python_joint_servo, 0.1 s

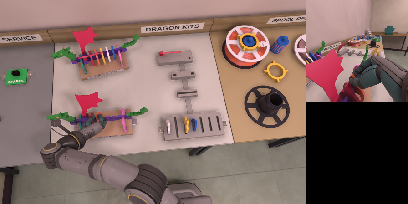R joints -34 48 32 75 103 -96 3, 490 296 132, 72 -3 -69, 2 -100 6, 6, tips 14 29 105, 17 48 106, 3 47 105. Torso joints 503. Base. Camera 213 139 981, 35 -6 -93, -11 -99 3
arm.servo_j([-0.599, 0.844, 0.562, 1.308, 1.799, -1.677, 0.049])
arm.gripper.move(0.006)
arm.move_thumb(0.014, 0.029, 0.105)
arm.move_index(0.017, 0.048, 0.106)
arm.move_middle(0.003, 0.047, 0.105)
torso.move(0.503)
base.move(0.000, 0.000, 0.000)

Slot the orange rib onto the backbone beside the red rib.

arm.servo_j([-0.574, 0.762, 0.582, 1.382, 1.827, -1.688, 0.047])
arm.gripper.move(0.013)
arm.move_thumb(0.013, 0.025, 0.105)
arm.move_index(0.017, 0.054, 0.106)
arm.move_middle(0.003, 0.053, 0.105)
